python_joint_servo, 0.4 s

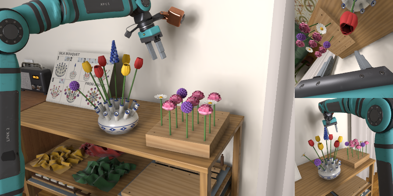R joints -64 6 86 -17 78 20, 427 596 308, 33 4 -94, -68 70 -21, 66. Base. Camera 740 -611 570, -28 90 -34, 96 28 -6
arm.servo_j([-1.110, 0.101, 1.495, -0.290, 1.363, 0.345])
arm.gripper.move(0.066)
base.move(0.000, 0.000, 0.000)

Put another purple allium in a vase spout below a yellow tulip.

arm.servo_j([-0.896, 0.074, 1.610, -0.091, 1.176, 0.172])
